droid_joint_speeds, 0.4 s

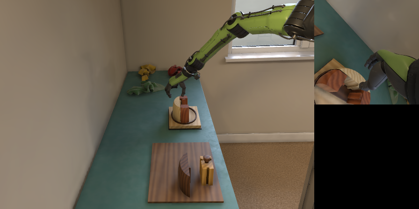R joints -54 80 55 7 93, 220 -780 938, -10 -21 -97, 89 -45 0, 52, tips 15 13 125, 23 80 125, 6 80 125, -10 40 66. Torso joints 852. Base. Camera 862 401 1547, -36 -82 -44, -90 42 -4

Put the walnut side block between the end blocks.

[0.00, 0.00, 0.01, -0.01, 0.00, 0.46, 0.000, 0.000, 0.000, 0.000, 0.000, 0.000, 0.000, 0.000, 0.000, 0.000, 0.000, 0.000, 0.000, 0.003, 0.000, 0.033]
